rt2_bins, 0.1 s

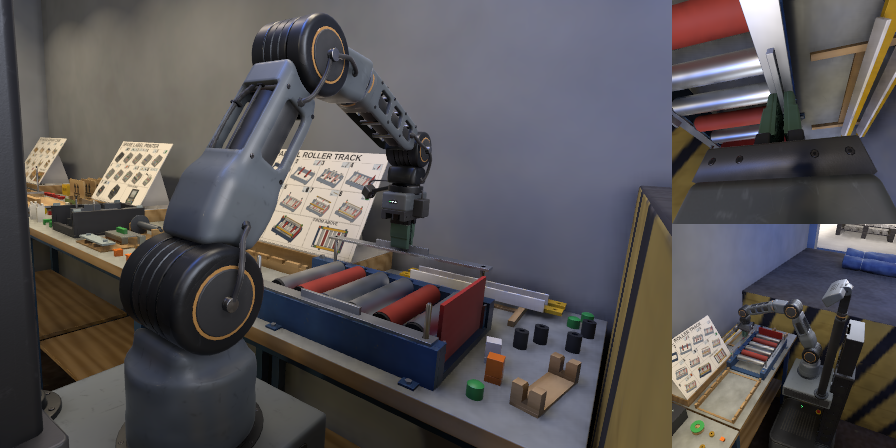R 545 -15 136, 2 0 -100, 100 -3 2, 5. Base. Camera -189 -356 299, 81 56 -17, 58 -81 6

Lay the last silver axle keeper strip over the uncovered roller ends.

0 128 128 124 128 128 128 254 128 128 128
